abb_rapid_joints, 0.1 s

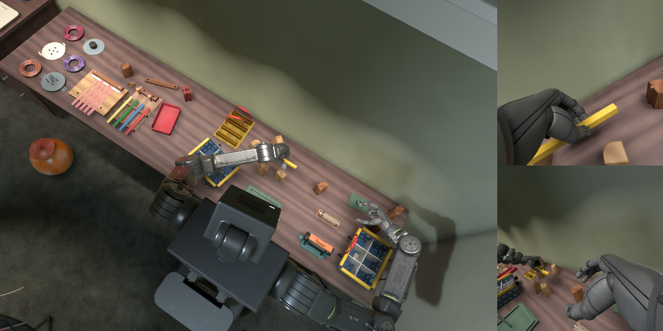R joints 9 63 -10 87 124 -64 -10, 470 -331 262, -21 79 -57, 96 26 0, 46, tips 13 10 105, 20 69 106, 5 69 106, -8 34 55, -18 33 50. L joints 32 21 -49 95 19 -64 57, 548 25 138, 0 -31 -95, -100 1 -1, 7, tips 13 -30 105, 20 -49 106, 5 -49 106, -8 -35 48, -18 -35 43. Torso joints 847. Base. Camera -28 -17 1370, 35 12 -93, 54 -84 10
T_ROB_R: MoveAbsJ [9.5,63.4,-10.1,86.7,124.0,-63.9,-9.9], vmax, fine, tool0;
T_ROB_R: g_MoveTo 46.0;
T_ROB_R: Set_thumb [12.6,10.0,104.6];
T_ROB_R: Set_index [19.7,68.5,105.6];
T_ROB_R: Set_middle [5.0,68.6,105.5];
T_ROB_R: Set_ring [-8.5,34.1,55.3];
T_ROB_R: Set_little [-18.4,33.1,49.9];
T_ROB_L: MoveAbsJ [32.3,21.0,-49.2,95.2,19.2,-64.4,56.5], vmax, fine, tool0;
T_ROB_L: g_MoveTo 6.9;
T_ROB_L: Set_thumb [12.7,-29.8,104.9];
T_ROB_L: Set_index [20.0,-49.4,105.5];
T_ROB_L: Set_middle [5.1,-49.2,105.7];
T_ROB_L: Set_ring [-8.2,-34.5,48.2];
T_ROB_L: Set_little [-18.3,-34.8,43.2];
Set_torso [847.4];
Set_base [0.0,0.0,0.0];

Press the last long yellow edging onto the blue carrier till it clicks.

T_ROB_R: g_MoveTo 46.5;
T_ROB_R: Set_thumb [12.6,9.4,104.5];
T_ROB_R: Set_index [19.7,68.7,105.6];
T_ROB_R: Set_ring [-8.5,34.2,54.7];
T_ROB_R: Set_little [-17.9,33.2,49.1];
T_ROB_L: MoveAbsJ [29.0,33.2,-45.6,107.2,27.7,-65.3,53.4], vmax, fine, tool0;
T_ROB_L: g_MoveTo 0.0;
T_ROB_L: Set_thumb [13.7,-43.3,100.5];
T_ROB_L: Set_index [18.9,-43.5,103.5];
T_ROB_L: Set_middle [5.1,-41.7,102.5];
T_ROB_L: Set_ring [-8.2,-34.7,48.1];
T_ROB_L: Set_little [-17.8,-34.1,43.6];
